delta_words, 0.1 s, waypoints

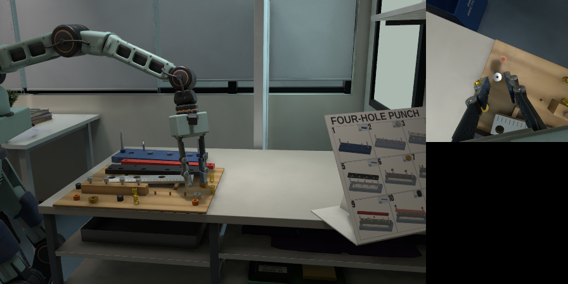R -57 370 1040, 10 98 -18, -88 0 -47, 35. Base. Camera 439, -1 25 97, 100 2 0

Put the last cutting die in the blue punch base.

R right 2 down 19 near 2 B500500500
